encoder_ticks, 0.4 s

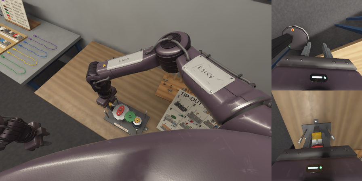R joints 82 -8 -115 71 -65 0 120, 426 90 962, 0 0 -100, 77 -63 0, 31. L joints 93 93 -130 115 -55 -15 -144, 287 419 960, 0 0 -100, 95 32 0, 41. Torso joints 919. Base. Head -10 60. Camera 121 -7 1613, 49 -9 -87, -17 -98 0
2976,1958,742,2850,1311,2044,3409,31,3101,3102,567,3351,1426,1880,406,41,919,0,0,2048,1935,2731

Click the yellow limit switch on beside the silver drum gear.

2973,1957,741,2851,1312,2042,3410,0,3101,3102,567,3351,1426,1880,406,41,919,0,0,2048,1935,2730
